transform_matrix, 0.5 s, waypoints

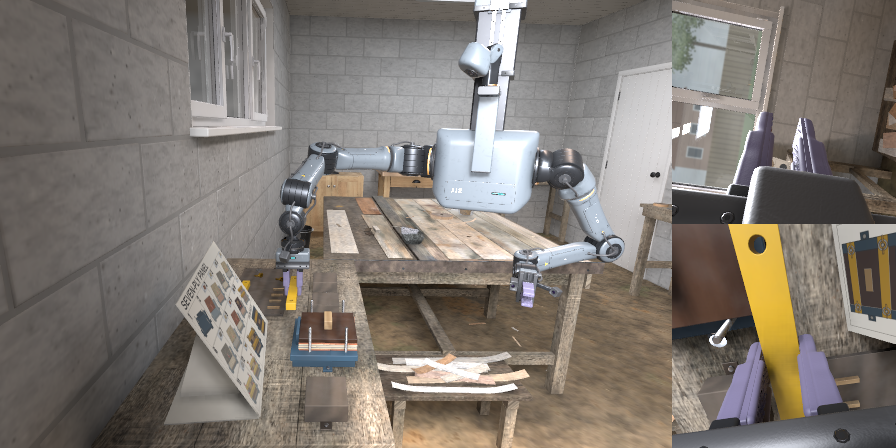R 540 -460 128, 0 0 -100, 42 -91 0, 26. L 327 172 139, 100 0 -1, -1 -1 -100, 20. Base. Camera 1501 65 597, -90 -37 -24, -39 92 3
right matrix: 0.907 0.422 -0.002 0.540 0.422 -0.907 0.003 -0.460 -0.001 -0.003 -1.000 0.128; gripper: 0.026
left matrix: -0.004 -0.011 1.000 0.327 -1.000 -0.007 -0.004 0.172 0.007 -1.000 -0.011 0.139; gripper: 0.020
base: 0.000 0.000 0.000

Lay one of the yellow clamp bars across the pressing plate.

right matrix: 0.909 0.416 0.006 0.603 0.416 -0.909 0.003 -0.372 0.007 0.000 -1.000 0.133; gripper: 0.000
left matrix: -0.005 -0.011 1.000 0.327 -1.000 -0.007 -0.005 0.172 0.007 -1.000 -0.011 0.139
